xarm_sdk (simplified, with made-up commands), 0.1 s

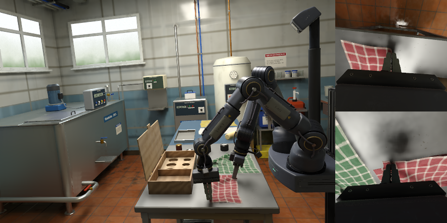R 372 60 878, 27 -3 -96, 12 99 0, 2. L 498 287 881, -8 0 -100, 100 -1 -8, 2. Base. Camera 468 1398 1433, 16 -98 -15, -99 -15 -8
right.set_servo_cartesian([371.7, 60.2, 878.4, -179.9, 15.9, 173.3])
right.set_gripper_position(12)
left.set_servo_cartesian([497.8, 287.4, 881.0, -175.3, 0.0, 89.4])
left.set_gripper_position(15)
base.move(0.0, 0.0, 0.0)

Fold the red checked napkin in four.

right.set_servo_cartesian([382.3, 56.9, 904.8, -179.7, 14.3, 174.9])
right.set_gripper_position(23)
left.set_servo_cartesian([497.9, 287.2, 881.3, -175.3, 0.0, 89.4])
left.set_gripper_position(30)
base.move(-0.1, 0.1, 0.0)
